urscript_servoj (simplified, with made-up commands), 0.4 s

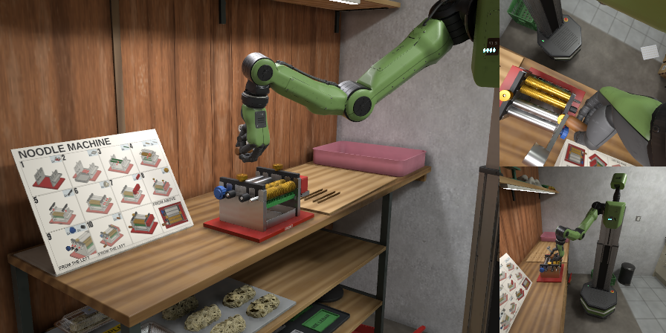R joints 45 17 67 -110 -109, 585 -390 236, 9 -75 -65, -9 65 -76, 16, tips 15 31 124, 24 62 125, 7 61 125, -10 43 56. Torso joints 822. Base. Camera 1256 646 469, -54 -81 -22, -83 55 0
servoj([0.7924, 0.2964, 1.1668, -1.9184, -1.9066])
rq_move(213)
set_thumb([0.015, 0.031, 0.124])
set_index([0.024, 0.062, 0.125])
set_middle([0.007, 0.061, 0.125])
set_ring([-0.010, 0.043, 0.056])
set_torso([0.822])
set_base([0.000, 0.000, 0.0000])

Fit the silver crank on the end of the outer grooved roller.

servoj([0.7892, 0.2985, 1.1741, -1.9226, -1.9069])
rq_move(252)
set_thumb([0.018, 0.055, 0.115])
set_index([0.022, 0.050, 0.121])
set_middle([0.005, 0.050, 0.119])
set_base([0.000, 0.000, 0.1448])
